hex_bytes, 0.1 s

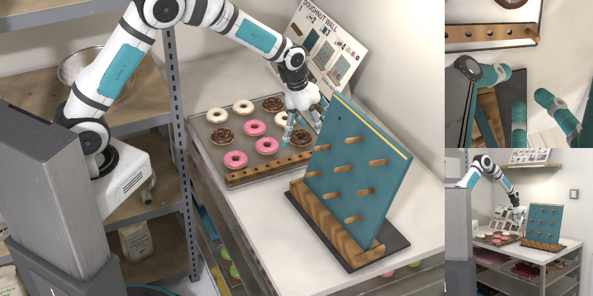R 228 980 1219, 31 95 4, 82 -24 -52, 37, tips 0 -27 146, 113 -37 129, 15 21 146, -16 22 147, -109 -35 133. Base. Camera 1146, -2 66 75, 100 3 0

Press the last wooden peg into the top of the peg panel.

85D80F84C86278E8AFC3B800800800800800800800800800800800800800800800800800800
